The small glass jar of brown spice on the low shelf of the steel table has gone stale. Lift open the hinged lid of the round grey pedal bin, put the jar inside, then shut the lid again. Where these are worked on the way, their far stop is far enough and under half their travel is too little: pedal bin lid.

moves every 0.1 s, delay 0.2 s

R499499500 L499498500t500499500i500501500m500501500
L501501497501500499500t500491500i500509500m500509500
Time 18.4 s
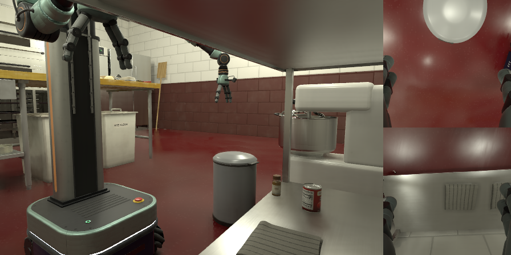C506 R450477395500600500559500581126t500425646i512574647m488574647e389443439 L549499616500600500441500419126t500575645i512426647m488426647e485394609

L505504492503501497500t500488500i500512500m500512500
L508507487506501495500t500489500i500511500m500511500
L511509483508502493500t500492500i500511500m500511500
R498500500 L512511480508502492500t500493500i500511500m500511500
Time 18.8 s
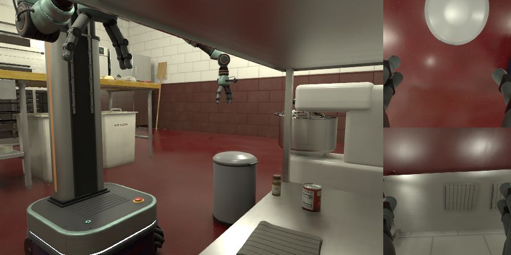C506 R450477395500600500559500581126t500425646i512574647m488574647e389443439 L553502612505600506440508420108t500563646i512438647m488438647e484397608

R498500500500500499500 L512510480508501491500t500494500i500511500m500511500
L512509480508501491500t500494500i500511500m500511500
R498499500 L511508481508502491500t500494500i500511500m500511500
L510508481508502491500t500493500i500511500m500511500
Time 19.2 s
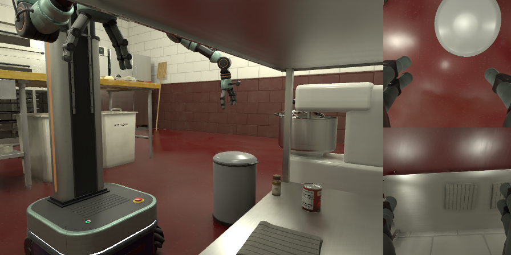C506 R450477395501600500559500581126t500425646i512574647m488574647e389444439 L559506604518597518440525424087t500555646i512451647m488451647e482406604

R498499501499500499500 L509507481508501490500t500492500i500511500m500511500
L509506481508501490500t500491500i500505500m500505500
R498500501 L509506481508501490500t500491500i500505500m500505500
L509505481508501490500t500491500
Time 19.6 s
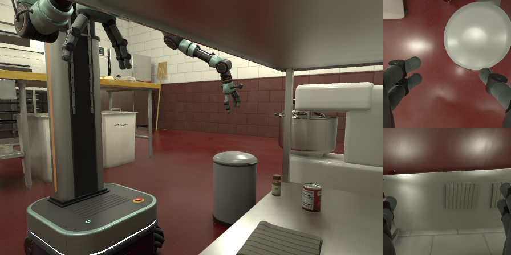C506 R450477395501600499559500581126t500425646i512574647m488574647e388444440 L563510596531591529444542429067t500546646i512462647m488462647e479416597

R498499500500500499500 L508504480508501489500t500501500i500501500m500501500
R498499500 L508503480508501489500t500495499i500507499m500507499
R498500501499500499500 L507503479509501489500i500501500m500501500
R498500501 L506502479509500489500t500492499i500505499m500505499
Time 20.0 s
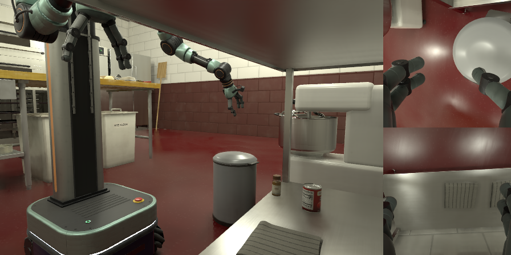C506 R450477395502600499559500581126t500425646i512574647m488574647e387444440 L568512588545581538451558435058t500541646i512466647m488466647e475425588

R498499501 L506502479508500489500t500498500i500497500m500497500
R498499500 L506501480508501490500
R498499500500500499500 L505501479508501490500
R498499501 L505500478509501490500
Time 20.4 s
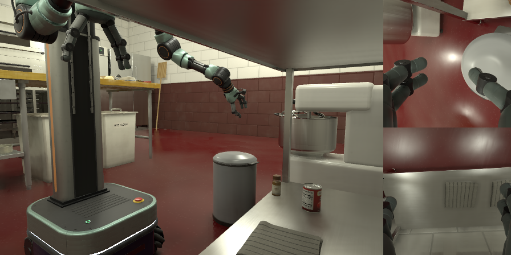C506 R449477396503600498559500581126t500425646i512574647m488574647e387444441 L571513579557567547460573444055t500537645i512465646m488465646e473433576

L504499478509502490500
L504499478508502490500
R498499500499500499500 L503499478508502490500
L503497478508502490500
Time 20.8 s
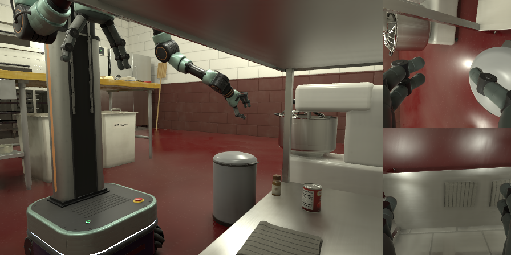C506 R449477396503600498559500581126t500425646i512574647m488574647e386444441 L573513570566554553469583453056t500537645i512464646m488464646e472438563

L503497477508502491500
L502497480507502492500
L501497485505502494500
L500497490503502496500
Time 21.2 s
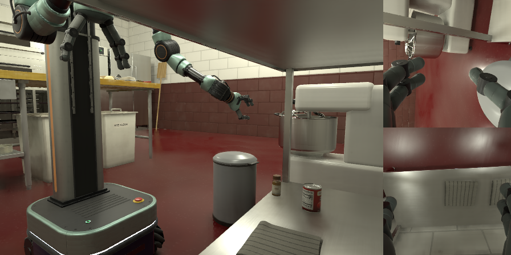C506 R449477396504600497559500581126t500425646i512574647m488574647e385444442 L575512561573539556480591464056t500537645i512464646m488464646e474440551

hold
hold
hold
hold
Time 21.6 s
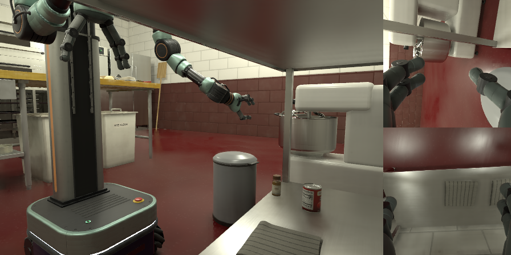C506 R449477396504600497559500581126t500425646i512574647m488574647e385444442 L575512558576534556482593467056t500537645i512464646m488464646e475440548

hold
R499499501
L499498501
hold
R499499500
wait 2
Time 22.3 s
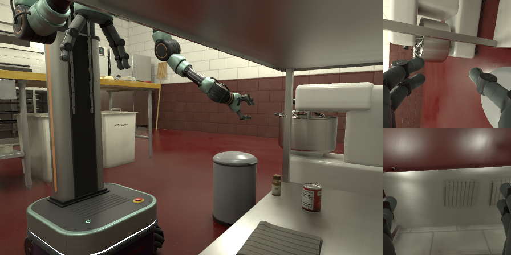C506 R449477396504600497559500581126t500425646i512574647m488574647e385444442 L575511558576535556482593467056t500537645i512464646m488464646e474440549

R499500500 L499500500
R499504500e500504500 L499503500e501504498
R499509500e500510500 L499508500e501510499
R499513500e501515499 L499512500e500515499
R499516500e501518499 L499516500e500518499
R499520500e500520500 L499520500e502520498
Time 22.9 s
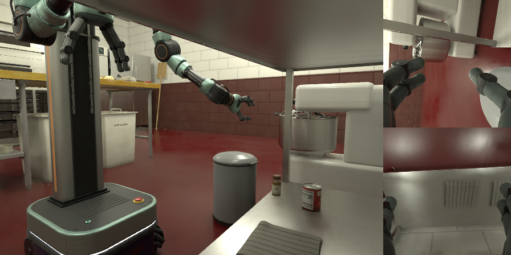C506 R449481396504600497559500581126t500425646i512574647m488574647e385448442 L575515558576534556482593467056t500537645i512464646m488464646e475444548

R499523500e499520501 L500523500e505519495
R499525501e499521501 L499524500e505519494
R499521500e500520500 L499520500e502519497
R499518500e501519500 L500518500500500500500e501519499
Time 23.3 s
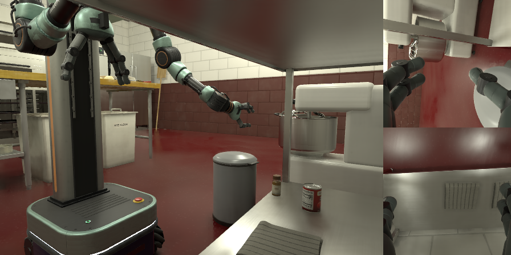C506 R448491396504600497559500581126t500425646i512574647m488574647e385457442 L575526558576534556482593467056t500537645i512464646m488464646e476452547

R499518500e501520500 L500519501e501520499
R500520500e501521500 L499519500e501520499
R500519500e501520500 L499518500e500520500
R499517500e501519500 L499517500e500519500
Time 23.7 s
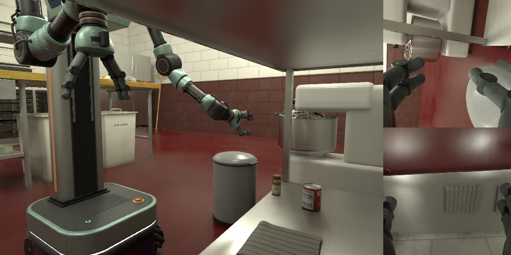C506 R448500396504600497559500581126t500425646i512574647m488574647e385465442 L575535558575534556482593467056t500537645i512464646m488464646e476461547

R499517500e501519500 L499517501e500519500
R499518501e501520500 L500518500e501520500
R499519500e501520500 L500519500e501520499
R499520500e501521500 L500519500e501520499
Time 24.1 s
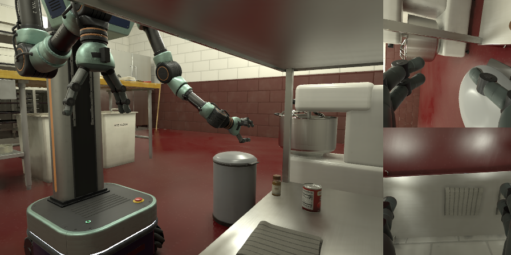C506 R448508396504600497559500581126t500425646i512574647m488574647e385474442 L575543558575534556482593467056t500537645i512464646m488464646e476469547

R499518500e501520500 L499517500e500520500
R499519500e501520500 L499519500e501520499
R500519500e501520500 L499519500e501520499
R500520500e501521500 L499519500e501520499
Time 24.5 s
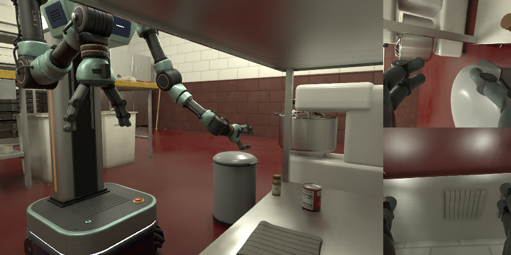C506 R448517396504600497559500581126t500425646i512574647m488574647e385483442 L575551558575534556482593467056t500537645i512464646m488464646e476478547

R499518500e501520500 L499517500e500520500
R499519501e500520500 L500518500e501520500
R499519500e501520500 L500518501e501520500
R499518500e501520499 L500518501e500520500
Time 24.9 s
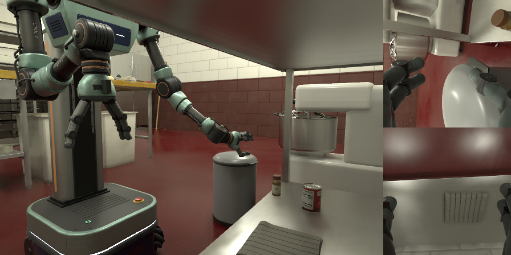C506 R448526396504600497559500581126t500425646i512574647m488574647e385492442 L575560558575534556482593467056t500537645i512464646m488464646e476487547

R499519500e501520499 L499519500e500520500
R500520500e501520500 L499520500e501520498
R500519500e501520500 L499519500e500520499
R499518500e501520500 L500517500e500520500
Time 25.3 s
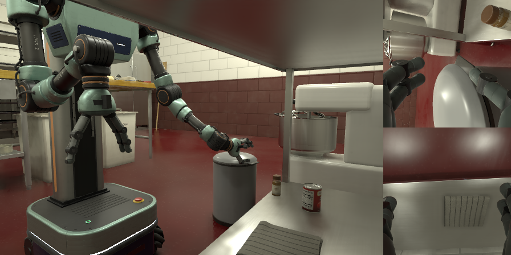C506 R448533396504600497559500581126t500425646i512574647m488574647e385500442 L575568558575534556482593467056t500537645i512464646m488464646e476496547

R499518500e500520500 L500517500e500520500
R499516500e501520499 L500515500e498521502
R500511500e502518499 L499511500e496519505
R499507501e502511499 L499507501e497512503
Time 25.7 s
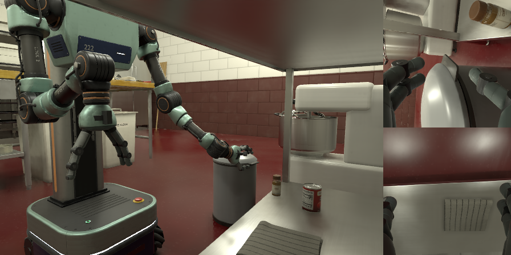C506 R448542396504600497559500581126t500425646i512574647m488574647e385509442 L575576558575534556482593467056t500537645i512464646m488464646e475505547

Le500505500
R499501500
hold
hold
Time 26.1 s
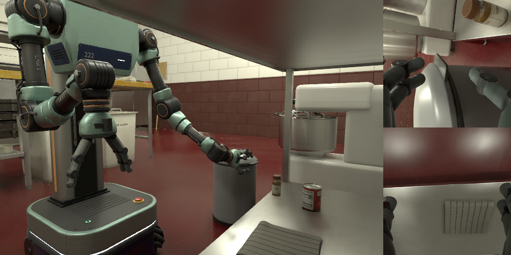C506 R448544396504600497559500581126t500425646i512574647m488574647e385512442 L575579558575534556482593467056t500537645i512464646m488464646e474508549

hold
L503500502
L508501507
L513503516
L515505523500500501500
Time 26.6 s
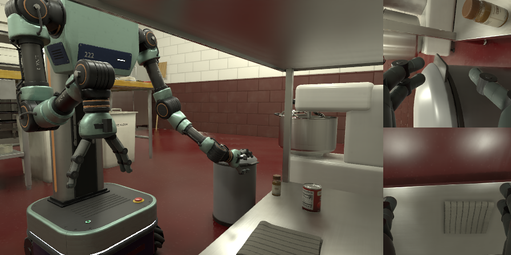C506 R448545396504600497559500581126t500425646i512574647m488574647e385512442 L577579560576534556482593467056t500537645i512464646m488464646e477507548

L516504525499500502500
L513503520499500501500
L510499515500499500500
L507496509500498499500
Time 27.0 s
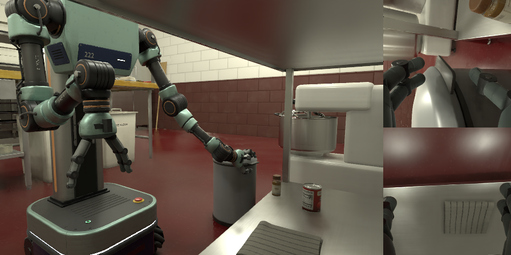C506 R448545396504600497559500581126t500425646i512574647m488574647e385512442 L584582569575536556481592466056t500537645i512464646m488464646e486503547

L503491504500495498500
L500486501500491497500
L498483500499489496500
L499480501499488496500
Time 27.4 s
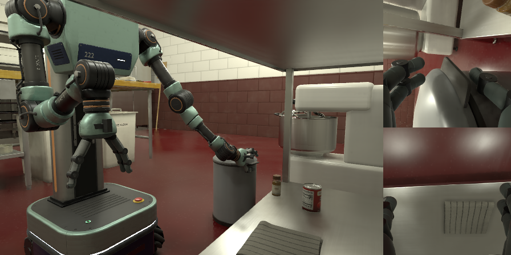C506 R448545396504600497559500581126t500425646i512574647m488574647e385512442 L585579572573534560485593465056t500537645i512464646m488464646e490500545

L498477502498486496500
L498473502497483496500t500499500
L497471504495482498500
L498470506494482499500
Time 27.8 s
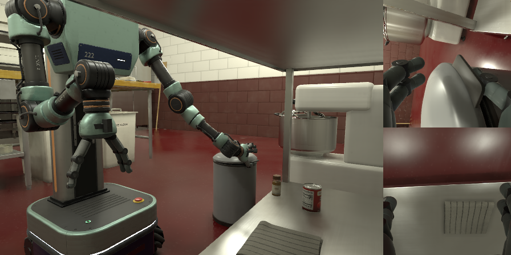C506 R448545396504600497559500581126t500425646i512574647m488574647e385512442 L585571573561532572498592461057t500538645i512464646m488464646e490500545

L497470509493483500500
L497470510491484501500t500498500
L496471512490485502500
L495470513489484503500
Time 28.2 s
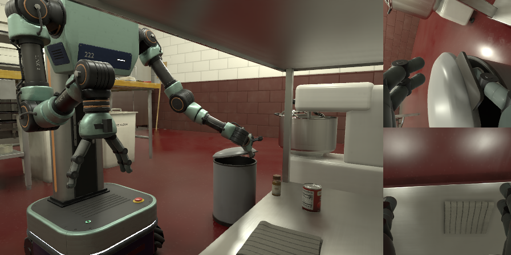C506 R448545396504600497559500581126t500425646i512574647m488574647e385512442 L583557576539541582511587452057t500538645i512464646m488464646e492499550

L494472513489485504500
L494473514488487505500t500498500
L492475515488488505500
L491474515487487505500
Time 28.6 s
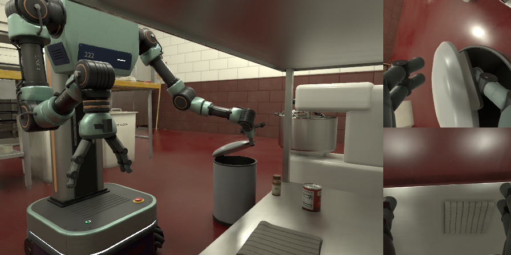C506 R448545396504600497559500581126t500425646i512574647m488574647e385512442 L580546582518557580517578440056t500537646i512464646m488464646e496495559

L490476516487488506500
L489476517487489507500
L487478517487489508500
L486479517486489508500
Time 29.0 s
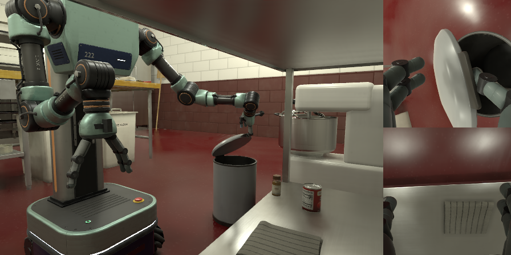C506 R448545396504600497559500581126t500425646i512574647m488574647e385512442 L576536588499573569522567429056t500537646i512464646m488464646e500487571

L485480517486490508500
L484481517486491508500
L483482518486491509500
L482483519486492509500
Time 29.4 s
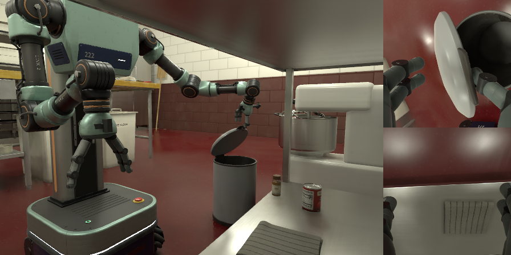C506 R448545396504600497559500581126t500425646i512574647m488574647e385512442 L569529595481584551526554420056t500537646i512464646m488464646e502476583

L481484521485492509500
L480485523485493509500
L479486525485493509500
L478488526484494509500
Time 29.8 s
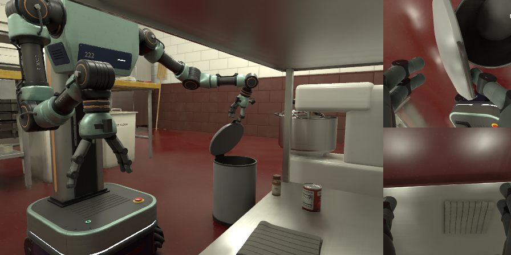C506 R448545396504600497559500581126t500425646i512574647m488574647e385512442 L562523603466589531529542414056t500537646i512464646m488464646e502465593

L476489530483495508500
L475490532483496506500
L475493531485498504500t500500499
L476496529486499503500
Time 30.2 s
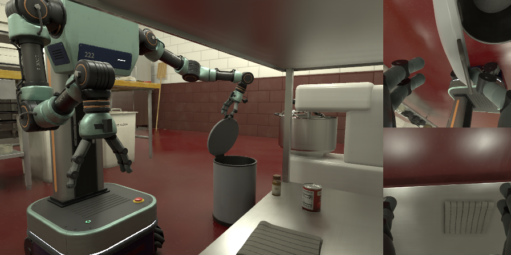C506 R448545396504600497559500581126t500425646i512574647m488574647e385512442 L552519615453588506532523408056t500537646i512464646m488464646e501455599

L479498525489499501500
L483499519491499500500
L486499515494500499500t500500501
L489501509495500499500
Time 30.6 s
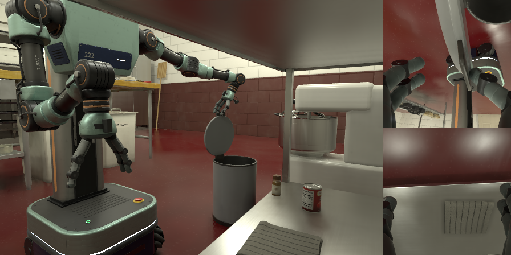C506 R448545396504600497559500581126t500425646i512574647m488574647e385512442 L542517627451586486534505406056t500537645i512464646m488464646e501452601

L494499505
L498499501
hold
hold
